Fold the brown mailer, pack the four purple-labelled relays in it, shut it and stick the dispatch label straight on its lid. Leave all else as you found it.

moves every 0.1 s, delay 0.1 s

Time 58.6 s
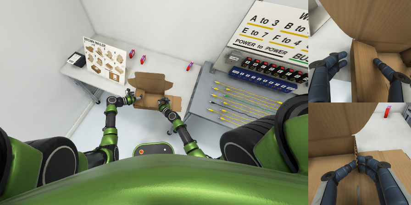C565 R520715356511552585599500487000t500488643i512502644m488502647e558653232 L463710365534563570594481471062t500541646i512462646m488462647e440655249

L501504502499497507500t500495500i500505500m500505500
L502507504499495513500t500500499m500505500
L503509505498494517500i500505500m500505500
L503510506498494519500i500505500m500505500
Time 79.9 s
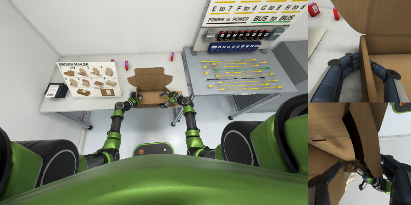C565 R514710351424565509495507400077t500452646i512545647m488545647e552655244 L462717370510552585599499489004t500516643i512495646m488497647e442655245

R550460488497499491500i500501500m500500499
R535468490498500491500i500502500m500502500
R519481494i500503500m500503500
Rm500503500
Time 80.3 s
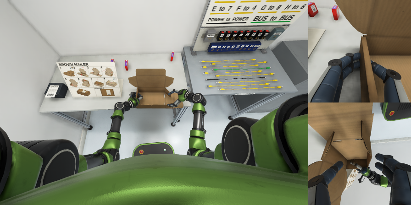C565 R530699348429570506496505400077t500451646i512546647m488545647e550655243 L462717369511552585599499488004t500517643i512496646m488497646e441655245

hold
Lm500520490
hold
R501499500t500492500i500508500m500508500
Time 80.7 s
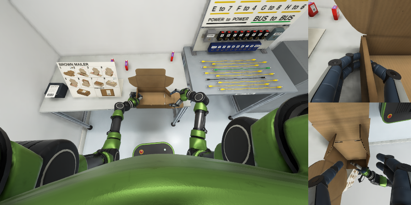C565 R532698347431572505496504400080t500451646i512548647m488547647e550655242 L462717369511552585599499488004t500517643i512496646m488497647e441655245

R503500502501498499500t500484500i500516500m500516500
R506501505501497498500t500477500i500519501m500519501
R510502508500496497500t500479499i500520499m500520499
R513503510500495496500i500514499m500514499
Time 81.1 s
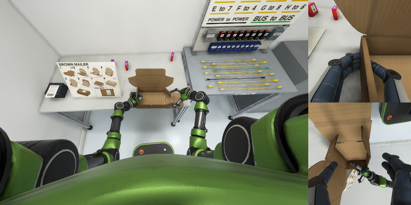C565 R533698348431573505498505400115t500433646i512565647m488564647e550655244 L462717369511552585599499488004t500517643i512496646m488497647e441655245

R515504512500494496500t500495499
R515504512500494496500
R514505512500494496500
R513507510500495496500
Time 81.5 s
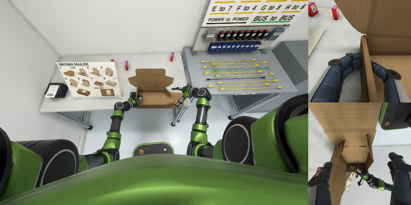C565 R538699352434575500505504400126t500424645i512575646m488575646e552655251 L462717369511552585599499488004t500517643i512496646m488497647e441655245

R511510509500496496500
R509513507500496497500
R506516506 Lm500519491
R503518504500498499500
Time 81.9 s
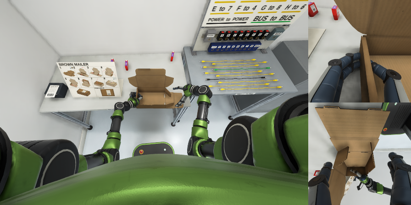C565 R542703355438578496511504401126t500424645i512575646m488575646e554655257 L462717369511552585599499488004t500517643i512496646m488497647e441655245

R500519502
R498518500
R498514500
R499510500
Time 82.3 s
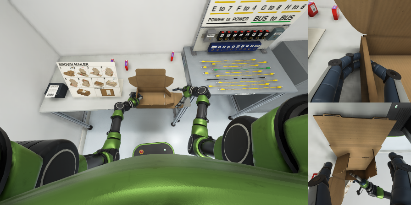C565 R543710356438578495512503401126t500424645i512575646m488575646e554654259 L462717369511552585599499488004t500517643i512496646m488497647e441655244

hold
hold
hold
R495499499500501499500t500504500i500495500m500495500
R491499499t500512500i500487500m500487500
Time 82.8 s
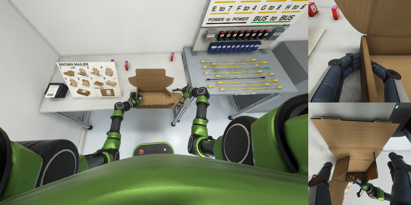C565 R543712356438578495512503401126t500424645i512575646m488575646e555654260 L462717369511552585599499488004t500517643i512496646m488497647e441655245

R487500499t500513500i500488500m500488500
R486500499501501500500t500512500i500489500m500489500
R487500499t500512500i500488500m500489500
R490500500t500512500i500488500m500488500
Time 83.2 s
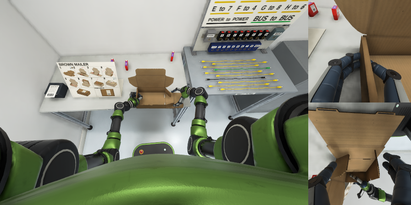C565 R539712356439579496511503401108t500437646i512562647m488562647e554654258 L462717369511552585599499488004t500517643i512496646m488497647e441655245

R493500500t500512500i500488500m500488500
R494500501t500512500i500488500m500488500
R494499501t500502500i500499500m500499500
R494499501t500508500i500495500m500494500
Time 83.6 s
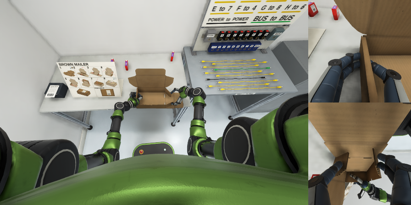C565 R536712357438579497510504401080t500452646i512548647m488549647e553655258 L462717369511552585599499488004t500517643i512496646m488497647e441655245

R494499501t500518498i500488500m500487500
R494500500t500527496i500480499m500479499
R493500500t500520497i500484499m500483499
R493499500t500520495i500479496m500478496
